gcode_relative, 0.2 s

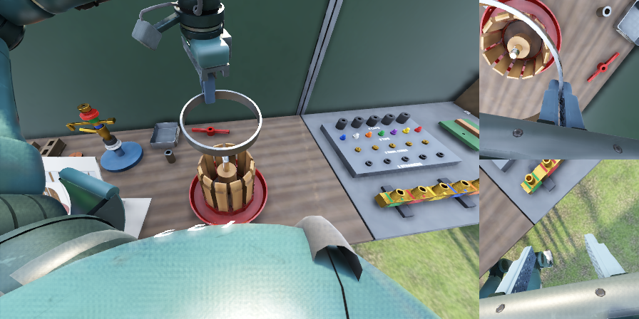R 338 -391 311, 27 0 -96, 0 -100 0, 66. L 395 217 335, 11 11 -99, 67 72 15, 4. Base. Head 22 50. Camera 101 28 535, 59 24 -77, 37 -93 0

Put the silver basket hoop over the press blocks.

T2 G91 G1 X0.1 Y0.2 Z-13.2 A0.0 B0.0 C0.0 S0.3
